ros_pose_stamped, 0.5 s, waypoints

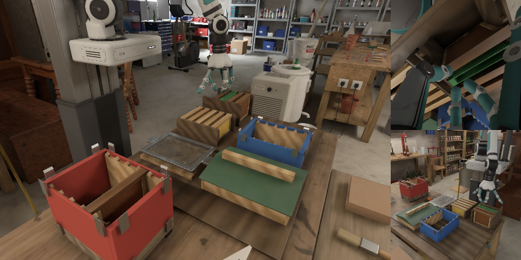R 465 204 150, 10 -2 -99, 99 -10 10, 27, tips 0 -21 147, 110 -36 132, 12 17 147, -12 17 147, -111 -36 131. Base. Camera 814 -729 467, -40 79 -47, 89 45 1
pose: {position: {x: 0.4652, y: 0.2036, z: 0.1500}, orientation: {x: 0.742, y: 0.668, z: 0.030, w: 0.043}}
gripper: {position: 0.0266}
thumb: {thumb_x: 0.0000, thumb_y: -0.0214, thumb_z: 0.1467}
index: {index_x: 0.1103, index_y: -0.0355, index_z: 0.1317}
middle: {middle_x: 0.0125, middle_y: 0.0172, middle_z: 0.1468}
ring: {ring_x: -0.0124, ring_y: 0.0173, ring_z: 0.1468}
little: {little_x: -0.1114, little_y: -0.0362, little_z: 0.1305}
base: {forward: 0.0000, left: 0.0000, turn_left: 0.000}

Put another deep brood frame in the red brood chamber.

pose: {position: {x: 0.4613, y: 0.2465, z: 0.1480}, orientation: {x: 0.742, y: 0.669, z: 0.032, w: 0.040}}
gripper: {position: 0.0269}
thumb: {thumb_x: 0.0000, thumb_y: -0.0215, thumb_z: 0.1467}
index: {index_x: 0.1128, index_y: -0.0362, index_z: 0.1292}
middle: {middle_x: 0.0133, middle_y: 0.0179, middle_z: 0.1464}
ring: {ring_x: -0.0135, ring_y: 0.0180, ring_z: 0.1471}
little: {little_x: -0.1129, little_y: -0.0366, little_z: 0.1288}
base: {forward: 0.0001, left: -0.0001, turn_left: 0.000}
